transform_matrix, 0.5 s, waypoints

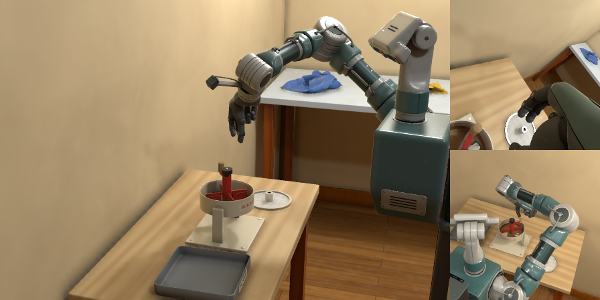R 493 4 260, 0 0 -100, 59 -81 0, 36, tips 15 20 124, 24 71 125, 6 72 125, -10 40 66, -21 39 60. Base. Camera -152 1510 826, 39 -85 -35, -91 -41 0
matrix: 0.810 0.587 -0.004 0.493 0.587 -0.810 0.003 0.004 -0.001 -0.005 -1.000 0.260; gripper: 0.036; thumb: 0.015 0.020 0.124; index: 0.024 0.071 0.125; middle: 0.006 0.072 0.125; ring: -0.010 0.040 0.066; little: -0.021 0.039 0.060
base: 0.000 0.000 0.000

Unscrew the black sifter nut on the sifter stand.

matrix: 0.999 0.047 -0.002 0.493 0.047 -0.999 0.005 0.062 -0.002 -0.006 -1.000 0.238; gripper: 0.033; thumb: 0.015 0.023 0.124; middle: 0.006 0.071 0.125; ring: -0.010 0.041 0.066; little: -0.021 0.039 0.059
